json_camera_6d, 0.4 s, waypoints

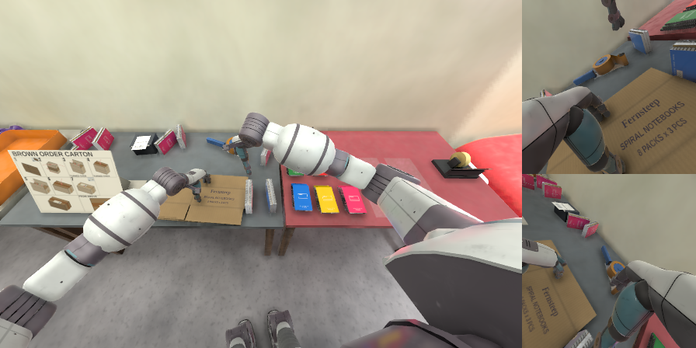R -80 -59 790, 3 68 73, -40 -67 63, 119, tips 21 -14 152, 30 130 154, 6 130 154. L -288 77 876, 0 62 78, -17 77 -61, 90, tips 21 -3 154, 30 -113 155, 6 -113 154. Base. Head -14 52. Camera 768, 0 -62 -78
{"right": {"position": [-0.080, -0.059, 0.790], "rotation": [-0.917, 0.311, -0.249, -0.397, -0.666, 0.632], "gripper": 0.119, "thumb": [0.021, -0.014, 0.152], "index": [0.030, 0.130, 0.154], "middle": [0.006, 0.130, 0.154]}, "left": {"position": [-0.288, 0.077, 0.876], "rotation": [0.985, 0.132, -0.109, -0.171, 0.774, -0.610], "gripper": 0.090, "thumb": [0.021, -0.003, 0.154], "index": [0.030, -0.113, 0.155], "middle": [0.006, -0.113, 0.154]}, "base": [0.000, 0.000, 0.000], "head": [-0.251, 0.902]}

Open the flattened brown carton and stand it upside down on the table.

{"right": {"position": [-0.080, -0.059, 0.790], "rotation": [-0.917, 0.310, -0.249, -0.397, -0.665, 0.633], "gripper": 0.119, "thumb": [0.021, -0.014, 0.152], "index": [0.030, 0.130, 0.154], "middle": [0.006, 0.130, 0.155]}, "left": {"position": [-0.310, 0.085, 0.889], "rotation": [0.988, 0.117, -0.097, -0.152, 0.778, -0.609], "gripper": 0.090, "thumb": [0.021, -0.003, 0.154], "index": [0.030, -0.114, 0.155], "middle": [0.006, -0.113, 0.154]}, "base": [0.000, 0.000, -0.001], "head": [-0.253, 0.902]}
